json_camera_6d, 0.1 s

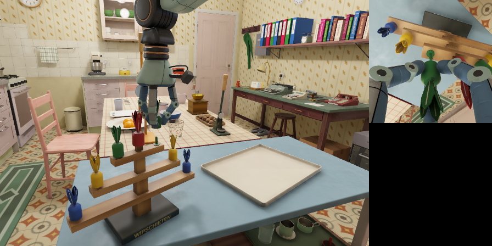R -71 -6 549, -3 96 28, -90 9 -43, 19, tips 0 -17 146, 15 9 146, -16 9 146. Base. Camera 1177, 2 -96 -29
{"arm": {"position": [-0.071, -0.006, 0.549], "rotation": [0.438, 0.264, -0.859, -0.898, 0.094, -0.429], "gripper": 0.019, "thumb": [0.000, -0.017, 0.146], "index": [0.015, 0.009, 0.146], "middle": [-0.016, 0.009, 0.146]}, "base": [0.000, 0.000, 0.000]}

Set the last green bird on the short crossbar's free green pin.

{"arm": {"position": [-0.071, -0.003, 0.550], "rotation": [0.433, 0.270, -0.860, -0.901, 0.090, -0.425], "gripper": 0.004, "thumb": [0.000, -0.004, 0.140], "index": [-0.002, 0.000, 0.136], "middle": [0.001, 0.000, 0.136]}, "base": [0.000, 0.000, 0.000]}
